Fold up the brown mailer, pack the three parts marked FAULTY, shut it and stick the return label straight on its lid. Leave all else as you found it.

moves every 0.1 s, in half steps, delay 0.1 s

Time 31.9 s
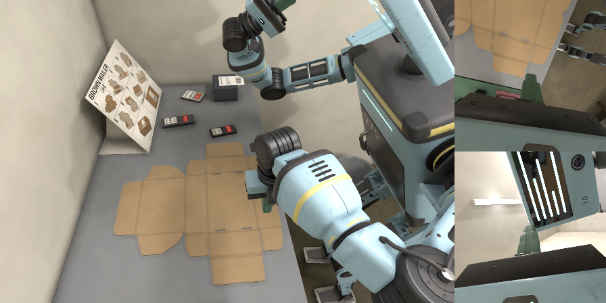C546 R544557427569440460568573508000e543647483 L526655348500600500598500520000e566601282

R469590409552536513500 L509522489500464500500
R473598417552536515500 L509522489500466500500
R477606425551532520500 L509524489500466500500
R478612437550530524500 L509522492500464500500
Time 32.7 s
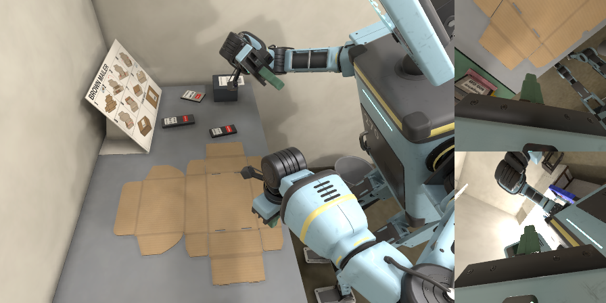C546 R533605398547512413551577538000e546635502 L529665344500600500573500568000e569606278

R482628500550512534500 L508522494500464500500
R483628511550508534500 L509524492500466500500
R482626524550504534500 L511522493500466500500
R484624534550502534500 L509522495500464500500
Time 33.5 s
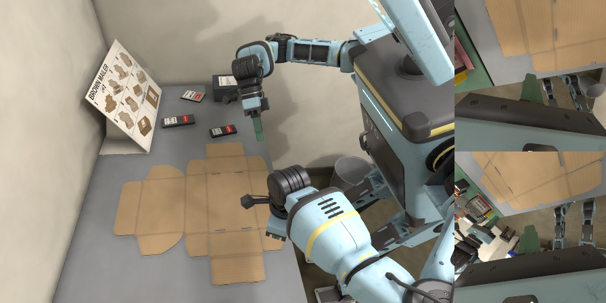C546 R527658413518585450517547587000e548627509 L533675341500600500527500596000e572612275

R493592589551484527500 L509522495500464500500
R498584595550482524500 L508522494500466500500e504506498
R501570595546480520500 L508520494500468500500e504504498
R503554586540482515500 L507518495500472500500e504506498
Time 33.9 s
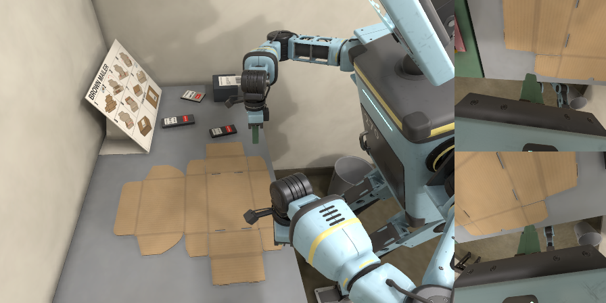C546 R526675430506598482500518598000e550626512 L535679340500600500504500600000e573613274

R504534561528488510500 L505514497500482500500
R501518533516492506500 L503506497500490500500
R501508514
hold
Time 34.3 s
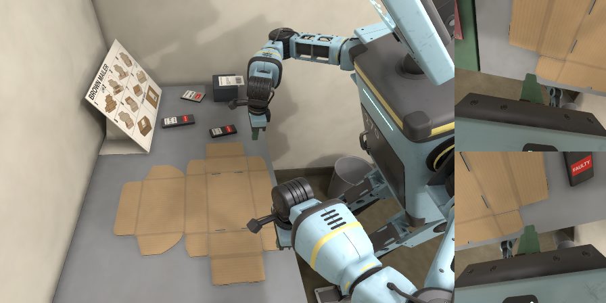C546 R527682442500600500491500600000e552626515 L536682339500600500491500600000e574614273

hold
hold
R502528494 L499528502
R502558491 L497556503
R502570491 L496568502
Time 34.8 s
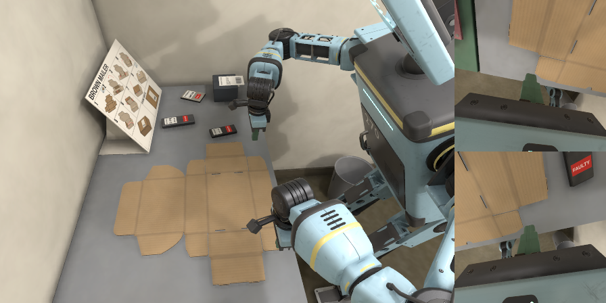C546 R527685442500600500491500600000e552627515 L536684339500600500491500600000e574615274

R501564493 L496564502
R502552494 L499552502
R501538496 L499538504
R502522488 L498520512e488504511
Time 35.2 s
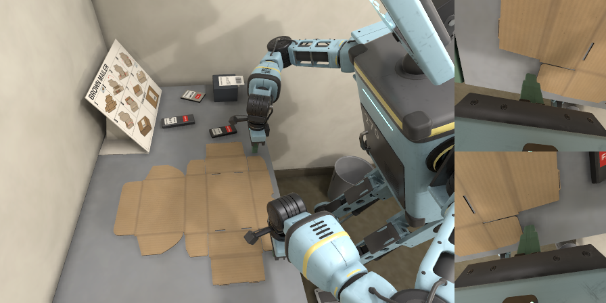C546 R528699440501600500491500600000e553634512 L535698340500600500491500600000e572623276

R503508481 L500506518
R502498479 L499492517500500500500
R501484483 L498478512
R501464480 L498460514
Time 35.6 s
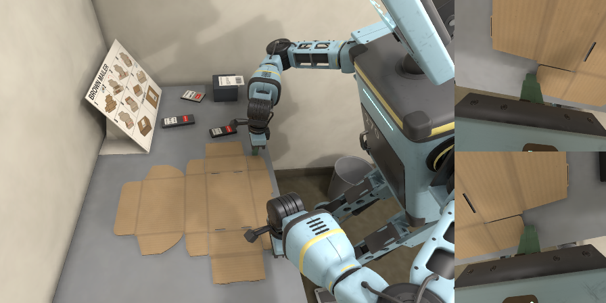C546 R528699438501600501491499600000e551635510 L535699342500600499490501600000e570622277

R503450474e483476489 L499452526
R505452463 L498452537
R506458453 L496458549
R507470438 L494470560
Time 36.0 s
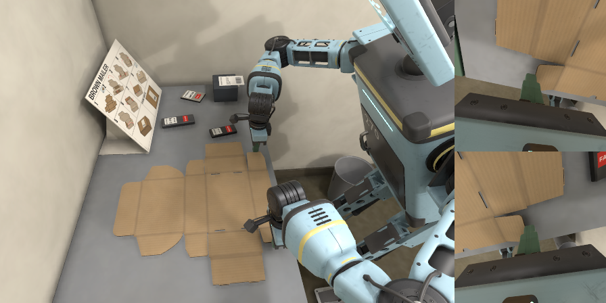C546 R528689434500600502491498600000e547630507 L534688346500600498490502599000e567618280

R507486430494498500500 L493486564506500500500e465494539
R504498433490498499500 L493498562510500501500e473500532
R503500440483500499500 L492500559516500503500
R508512444480500499500 L496510557519500503500
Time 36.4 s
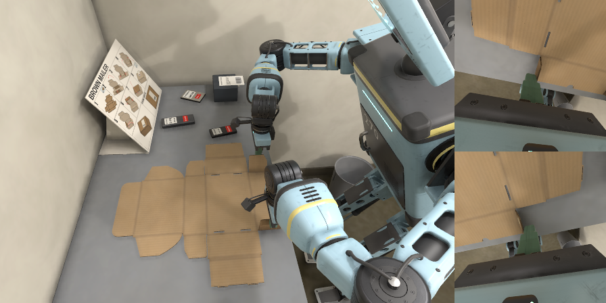C546 R529686422500600498490502600000e543630499 L533685358500600502491499600000e562617286

R507520448482500500500 L495518553519500503500
R505528454483500499500 L494526547520500504500
R502534460481500497500 L495534540519500503500
R503536469483500499500 L498536530517500501500
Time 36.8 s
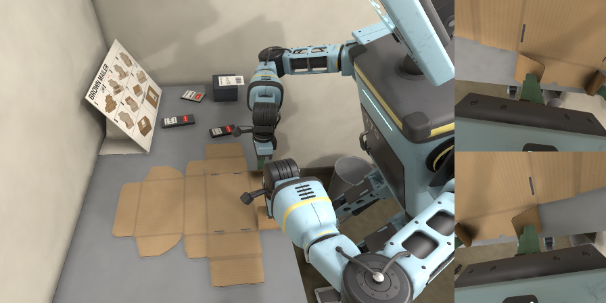C546 R530691409502599483491517598000e543638495 L532690370498598517491483598000e560625290

R502534479486500498500 L498532521514500502500
R503526487 L498526512
R501518493497500500500 L499520507503500500500
R500512497
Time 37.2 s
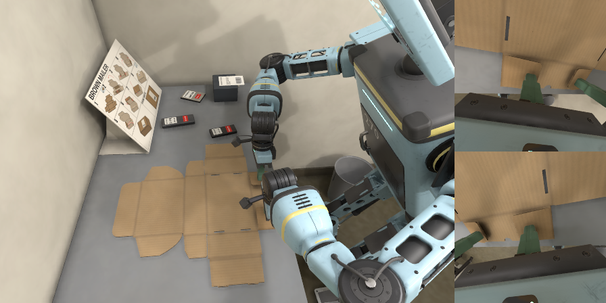C546 R531697405503597475491525596000e545642495 L532696375497597525491475596000e561629290

R500508500
hold
hold
R499460502503500500500 L501458498497500500500e494470498
R496414505507500501500 L498412493493500499500
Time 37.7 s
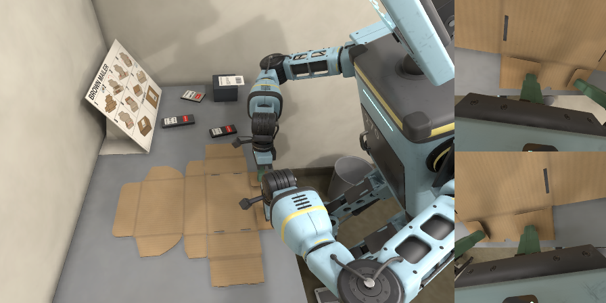C546 R531697405503597475491525596000e544640495 L532696375498597525491475596000e560627290

R480398515509500502500e479436498 L481398479490500499500
R458414528510500501500 L464414465491500498500
R431444541511500499500 L440446447488500498500
R412476552513500500500 L423478433488500498500
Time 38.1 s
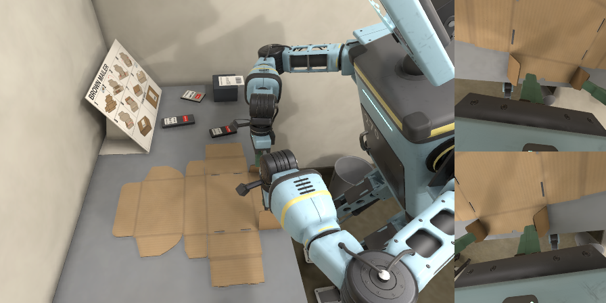C546 R524677410501598481490519598000e541628495 L526676369498598519491481598000e560616289

R404494555512500502500 L417494428488500498500
R402498554510500501500 L414498428488500498500
R401504553512500502500 L413506429489500501500
R402514551512500502500 L413516432489500501500e482496524
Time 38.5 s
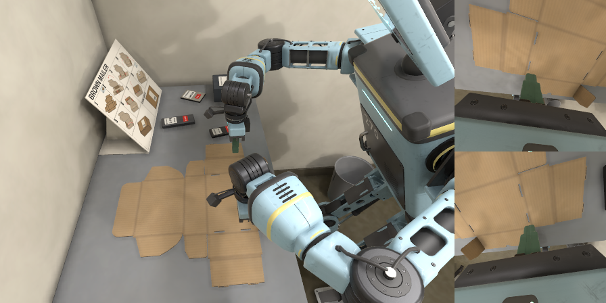C546 R503675422502599490490510599000e540625494 L508675353500599510490490599000e559615290

R403526547510500501500 L413528435490500499500
R404534542509500502500 L414534441490500499500
R412536536507500504500 L420538449492500501500
R423534529507500504500 L432536456493500502500
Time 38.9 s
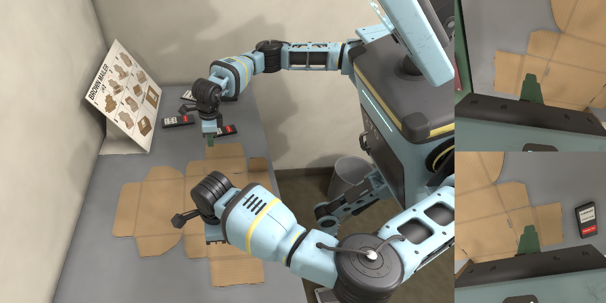C546 R482682431501600497490503599000e537625485 L489681340501600503490497599000e553617299

R448526519506500502500 L453526469493500502500
R473514511 L474514484
R489506504 L490506494
R497502500
